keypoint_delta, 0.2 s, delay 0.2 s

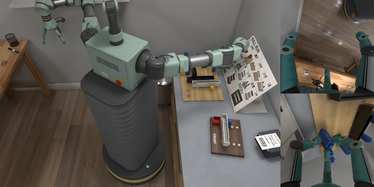R 458 1094 1145, -37 89 26, -72 -45 52, 35, tips 0 -26 146, 22 13 147, -22 13 146. L -641 891 1269, 0 100 0, 81 0 -58, 142, tips 0 82 147, 71 -41 147, -71 -41 147. Base. Camera 1170, -5 77 64, 100 7 0

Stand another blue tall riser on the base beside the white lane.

R500508499500500501500500500t500500500i500500500m499500500 L500500500500500500500500500 B500500500
